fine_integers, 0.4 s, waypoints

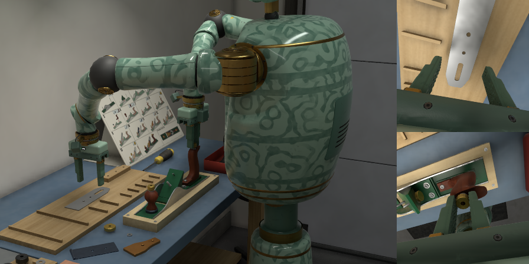R 346 -59 1034, 1 1 -100, -11 -99 -1, 20. L 574 173 952, -1 -1 -100, 100 2 -1, 64. Base. Camera -453 1501 1616, 43 -85 -30, -89 -45 0
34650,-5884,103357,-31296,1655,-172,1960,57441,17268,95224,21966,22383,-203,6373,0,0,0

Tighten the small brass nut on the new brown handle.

34473,-5885,103357,-30815,5836,-21,0,57385,17110,94096,21969,22363,-166,6373,0,-2,0
